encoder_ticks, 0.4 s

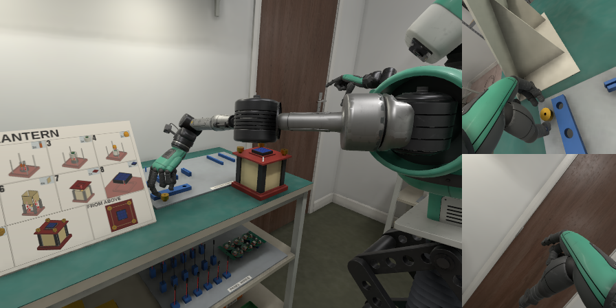R joints 67 96 -48 121 -134 34 -126, 564 -382 329, 65 0 -76, 76 -1 65, 72, tips 16 -12 123, 15 106 123, 6 44 74, -10 40 66, -21 39 59. L joints 94 35 -101 46 63 -92 115, 623 441 48, 1 -1 -100, 19 -98 1, 37, tips 15 -21 124, 24 -73 125, 6 -73 125, -10 -40 66, -21 -39 59. Torso joints 224. Base. Camera -97 763 416, 74 -60 -30, -62 -78 4
2814,3143,1503,3424,518,2431,619,72,16,-12,123,15,106,123,6,44,74,-10,40,66,-21,39,59,3115,2450,896,2573,2767,1003,3355,37,15,-21,124,24,-73,125,6,-73,125,-10,-40,66,-21,-39,59,224,0,0,2048

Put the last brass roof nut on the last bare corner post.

2814,3144,1503,3424,518,2431,619,72,16,-12,123,15,106,123,6,44,74,-10,40,66,-21,39,59,3093,2436,897,2550,2761,1019,3359,38,15,-21,124,24,-73,125,6,-73,125,-10,-40,66,-21,-39,60,224,0,0,2048
